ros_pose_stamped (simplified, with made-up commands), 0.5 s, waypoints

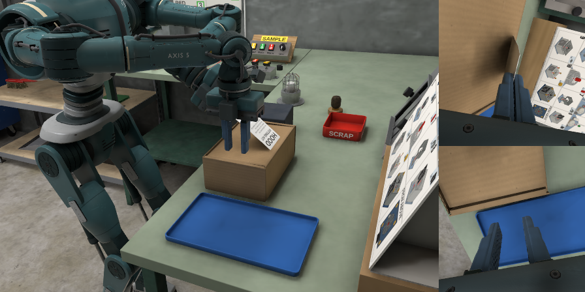R 568 -198 146, 0 0 -100, 100 -2 0, 28. L 523 -60 161, 82 -1 -57, 57 0 82, 0. Base. Camera 876 -905 549, -39 79 -46, 91 42 -5
right_pose: {position: {x: 0.5678, y: -0.1984, z: 0.1456}, orientation: {x: 0.713, y: 0.702, z: 0.000, w: 0.000}}
right_gripper: {position: 0.0276}
left_pose: {position: {x: 0.5225, y: -0.0598, z: 0.1607}, orientation: {x: 0.630, y: 0.625, z: 0.325, w: 0.328}}
left_gripper: {position: 0.0001}
base: {forward: 0.0000, left: 0.0000, turn_left: 0.000}

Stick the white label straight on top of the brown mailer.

right_pose: {position: {x: 0.5686, y: -0.1892, z: 0.1449}, orientation: {x: 0.713, y: 0.702, z: 0.000, w: 0.000}}
left_pose: {position: {x: 0.5036, y: -0.0602, z: 0.1222}, orientation: {x: 0.630, y: 0.625, z: 0.325, w: 0.328}}
left_gripper: {position: 0.0000}
